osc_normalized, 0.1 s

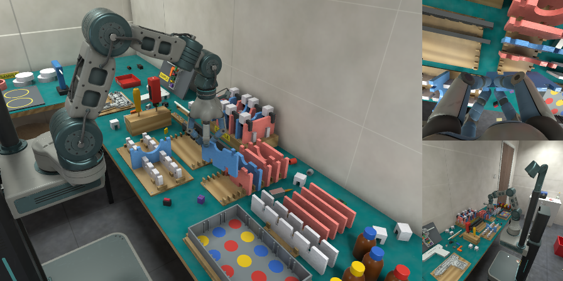R 479 -188 153, 1 0 -100, -56 -83 0, 15, tips 0 -17 157, 17 0 156, 0 17 156, -17 0 156. Base. Camera -9 -923 699, 48 70 -53, 83 -56 1

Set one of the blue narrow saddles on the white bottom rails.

[-0.062, 0.087, 0.023, -0.003, 0.003, 0.114, 1.00, 0.000, 0.000, 0.000, 0.000, 0.000, 0.000, 0.000, 0.000, 0.000, 0.000, 0.000, 0.000, 0.000, 0.000, 0.000]
